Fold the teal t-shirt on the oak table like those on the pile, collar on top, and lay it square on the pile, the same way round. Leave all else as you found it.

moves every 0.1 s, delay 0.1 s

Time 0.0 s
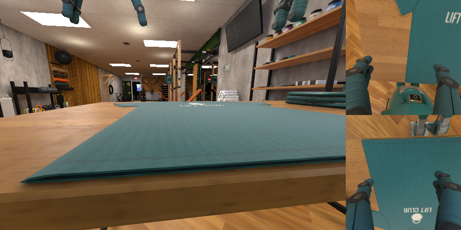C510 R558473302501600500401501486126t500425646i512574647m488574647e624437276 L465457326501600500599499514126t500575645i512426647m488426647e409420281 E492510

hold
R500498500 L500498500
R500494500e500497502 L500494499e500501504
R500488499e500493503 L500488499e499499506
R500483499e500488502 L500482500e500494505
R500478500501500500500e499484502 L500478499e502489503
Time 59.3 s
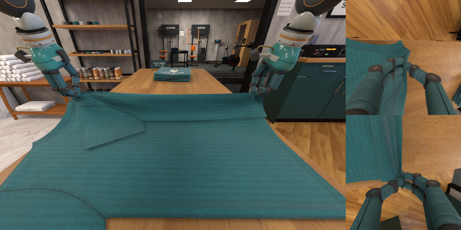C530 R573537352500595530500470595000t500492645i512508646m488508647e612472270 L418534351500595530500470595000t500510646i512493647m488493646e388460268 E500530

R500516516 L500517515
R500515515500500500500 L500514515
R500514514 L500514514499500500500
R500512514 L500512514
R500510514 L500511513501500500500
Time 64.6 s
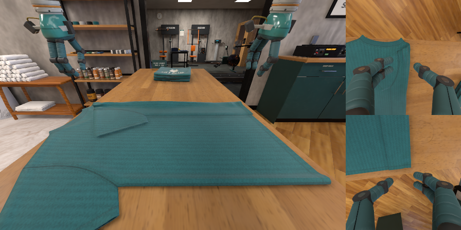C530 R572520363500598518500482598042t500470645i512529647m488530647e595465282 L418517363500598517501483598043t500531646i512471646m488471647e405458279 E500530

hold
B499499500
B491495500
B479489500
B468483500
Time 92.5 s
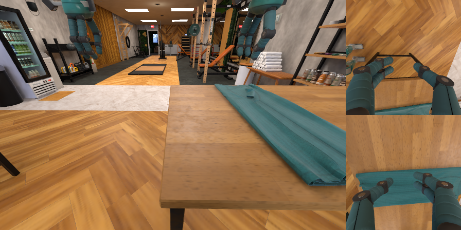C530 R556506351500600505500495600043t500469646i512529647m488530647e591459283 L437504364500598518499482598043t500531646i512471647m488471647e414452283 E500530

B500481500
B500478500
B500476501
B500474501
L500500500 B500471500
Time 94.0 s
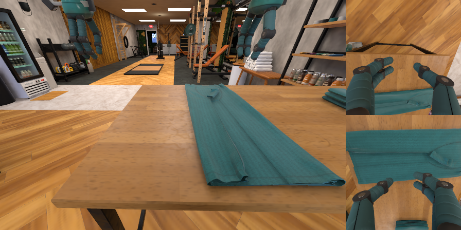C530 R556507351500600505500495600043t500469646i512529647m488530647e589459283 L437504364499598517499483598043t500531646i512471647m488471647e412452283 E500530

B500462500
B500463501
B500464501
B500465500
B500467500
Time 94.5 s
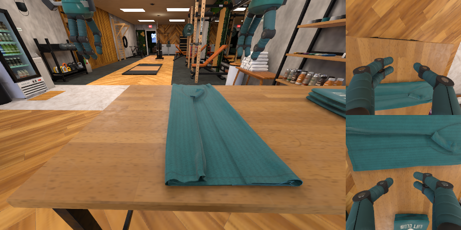C530 R556507351500600505500495600043t500469646i512529647m488530647e589459283 L437504364500598517499483598043t500531646i512471647m488471647e412452283 E500530

B500469500
B500471501
B500474501
B500476500
B500478500
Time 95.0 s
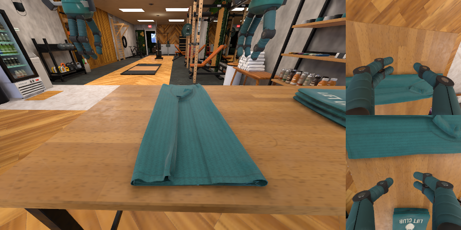C530 R556507351500600505500495600043t500469646i512529647m488530647e590459283 L437504364499598517499483598043t500531646i512471647m488471647e413452283 E500530

B500481500
B500485500
B500488500
B500491500
B500494500
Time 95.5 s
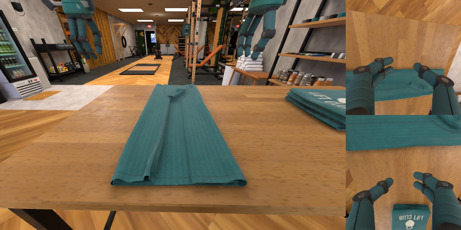C530 R556507351500600505500495600043t500469646i512529647m488530647e591459283 L437504364499598517499483598043t500531646i512471647m488471647e414452283 E500530

B500497500
hold
hold
R497501495t500502500i500498500m500498500 L503501494499500500500t500498500i500501500m500501500
R495503489t500505499i500496499m500496499 L508501488t500495498i500503499m500504499
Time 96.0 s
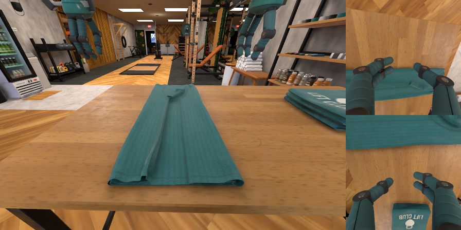C530 R555507350500600505500495600043t500470646i512529647m488530647e592459283 L437504364500598517499483598043t500531646i512471647m488471647e415452283 E500530

R493504485499500500500t500502499i500498499m500498499 L510502484498500500500t500497500i500501500m500502500
R492505484t500499500i500499500m500499500 L510503482t500501500m500500501
R491506483499500500500t500498500i500501500m500501500 L511504481498500500500t500502501m500499501
R490506482499500500500t500499501 L513505479497500500500m500499500
R490507480i500501500 L514506477497500499500
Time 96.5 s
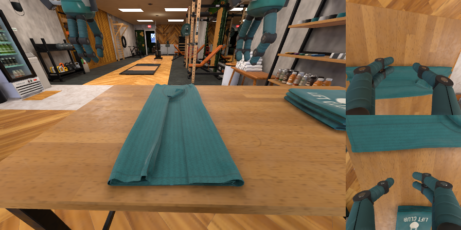C530 R551509342500600504500496600039t500471645i512527646m488527646e596461281 L442506354499599514499486599040t500529646i512472646m488472647e409451280 E500530

R490509478499500500500 L514507476497500499500
R489509478498500500500 L515508474497500500500
R488510477 L516509473497500500500
R489512476 L516510472496501500500
R489512475499500500500 L517511471496501500500
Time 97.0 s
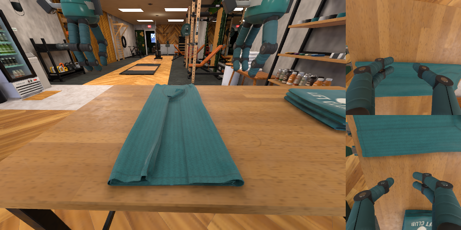C530 R545514329500600503500497600039t500471646i512528646m488528646e600464279 L451510340500600509499491600040t500529646i512472646m488472647e404451278 E500530

R489513475498500500500 L517512470497500500500
R488514475e504504498 L516513470496500499500
R488514475498500500500 L516514470496500499500
R490514476 L517513470497500500500
R490515476 L517514470497500500500
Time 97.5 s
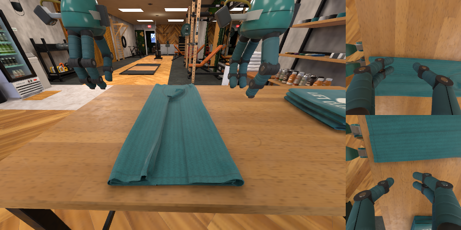C530 R539521316500600500500500600039t500471646i512528646m488528646e603467278 L460517323500600502500498600040t500529646i512472646m488472647e401452277 E500530

R490516476 L516515470
R491516477 L515516471e500502500
R491517478 L514517472e502502501
R492517479 L514518473
R493517480 L513519474
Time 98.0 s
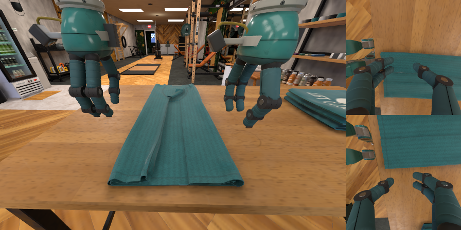C530 R533530303500600500499500600039t500471646i512528646m488528646e604472277 L468526307500600500499500600040t500529646i512472646m488472647e401454277 E500530

R493516482 L512518475
R493516483 L511517477
R494515484 L510516479
R495513486 L509515482
R496512488 L508514483
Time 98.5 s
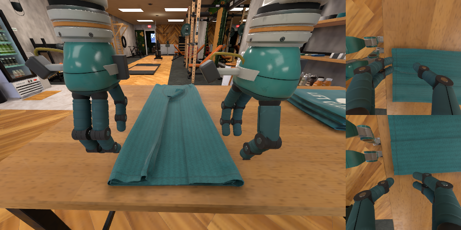C530 R530539293500600500499500600039t500471646i512528646m488528646e603477277 L474535294500600500499500600040t500529646i512472646m488472647e404459279 E500530

R496510490 L507512485
R498506494 L504507492
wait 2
R500500500
hold
R500502500 L500501500
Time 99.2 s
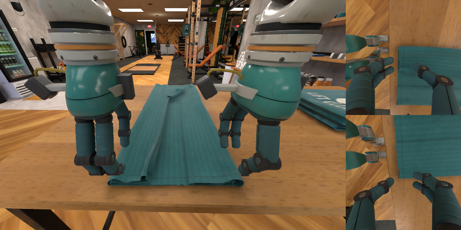C530 R529542289500600500499500600039t500471646i512528646m488528646e602480276 L477540289500600500499500600040t500529646i512472646m488472647e406462280 E500530

R500504502 L499503501501500500500
R500506503501500500500 L499506502
R500507503 L498508503501500500500
R500508503502500500500 L498509503502501500500
R500510503 L498510502
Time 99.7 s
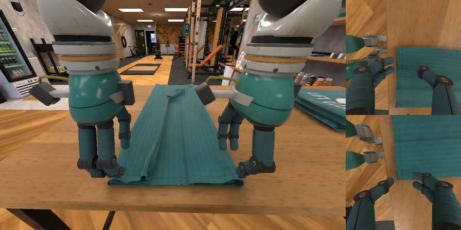C530 R529545291500600501499499600039t500471646i512528646m488528646e602481276 L476542290500600501499499600040t500529646i512472646m488472647e405463280 E500530

R499511502502500500500 L499511502502500500500
R500512502 L499512502
R500512502502500500500 L499512501502500500500
R500512501 L499512501
R500512501 L500512500501500500500e502504501
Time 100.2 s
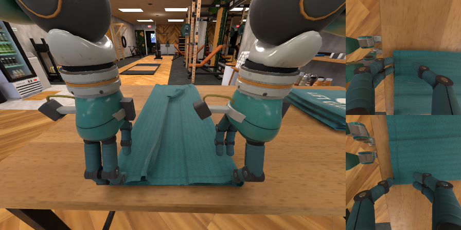C530 R529551292500600505499495600039t500471646i512528646m488528646e602485276 L476549291500600505500495600040t500529646i512472646m488472647e405467280 E500530

R500512500 L500512500
R500511500 L500510500
R500509500 L500510500
R500506500 L500507500
hold
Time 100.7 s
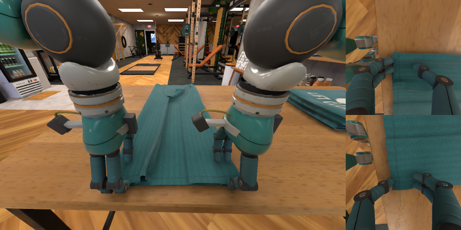C530 R529557292500600505499495600039t500471646i512528646m488528646e601488275 L476554291500600505500495600040t500529646i512472646m488472646e406470281 E500530

Li500501500
R500503501t500499500
Rm500500501
Rt500505500i500496500m500496500 Lt500494499i500505500m500504500
R500502502t500504500 L499501502
R500502503t500504500i500496500m500495500 L499501503t500495500m500504500
R500502503t500504500i500496500m500495500 L500501503t500496500i500504500m500504500
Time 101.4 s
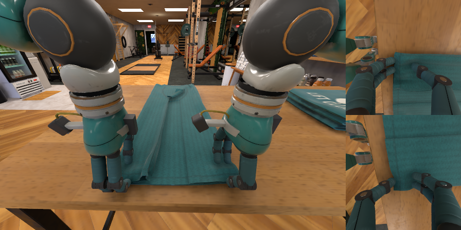C530 R529557292500600505499495600033t500475645i512525646m488525646e601488275 L476555291500600505500495600033t500525645i512476646m488476646e406470281 E500530

R500502502i500496500 L500501503t500496500i500504500m500504500
R500502502t500504500i500496500m500495500 L499501503t500495500i500504500
R500502503t500503501i500496501m500495500 L499501503t500495500i500504500m500503500
Rt500503501 Lt500495500i500504500m500503501
R500501502t500504500i500496500m500495500 L500501502t500495500i500504500m500503501
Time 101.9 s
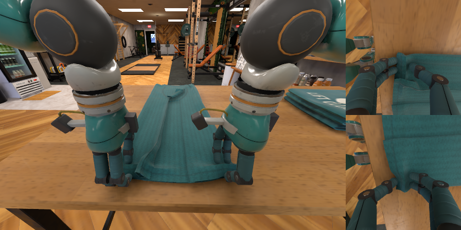C530 R529557294500600505500495600022t500480645i512520646m488520646e601488275 L476555293500600505500495600022t500520645i512481646m488480646e406470281 E500530

R500502502t500505500i500495500m500495500 L500501503t500495500i500504501m500504501
R500502502t500505500m500495500 Lt500495500i500504500m500505500
Rt500504500i500496500m500495500 Lt500495500i500505500m500505500
Rt500505500i500496500m500495500 Lt500494500i500506500m500505500
Rt500505500i500495500m500494500 Lt500496500i500505500m500505500
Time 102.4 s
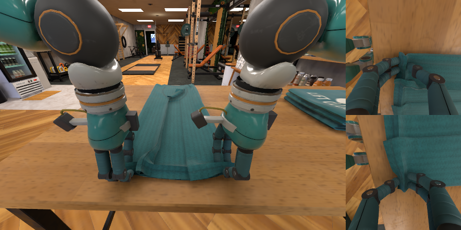C530 R529557295500600505499495600014t500485646i512516647m488515647e601488275 L476554294500600506500494600013t500515646i512486647m488485647e407470281 E500530

Rt500506500i500495500m500494500 Lt500499500i500506500m500506500
Rt500501499i500494500m500493499 Lt500500499i500507499m500507499
Ri500494500m500497499 Lt500499499i500507499m500507499
Ri500493499 Li500507499m500507499
Rt500503499i500497499m500496499 Li500507499m500507499
Rt500511496i500492496m500490496 Li500508499m500508499
Rt500519491i500486493m500484493 Lt500497499i500504499m500503499
